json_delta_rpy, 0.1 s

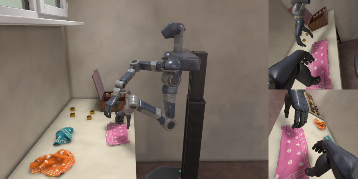R 491 76 907, 2 4 -100, 41 91 4, 68, tips 15 5 124, 21 88 125, 4 88 125, -12 88 122, -27 91 109. L 376 229 907, 3 -3 -100, -67 74 -5, 56, tips 15 -11 124, 21 -82 125, 4 -82 125, -12 -82 122, -28 -85 110. Base. Camera 164 1476 1542, 11 -95 -29, -99 -12 0

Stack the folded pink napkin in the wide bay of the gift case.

{"right": {"position": {"x": 2.4, "y": 8.8, "z": -0.3}, "rotation": {"roll": -0.2, "pitch": 0.1, "yaw": 3.3}, "grip": 0.70}, "left": {"position": {"x": 1.5, "y": -6.5, "z": -0.8}, "rotation": {"roll": 0.1, "pitch": 0.3, "yaw": -3.3}, "grip": 0.59}}
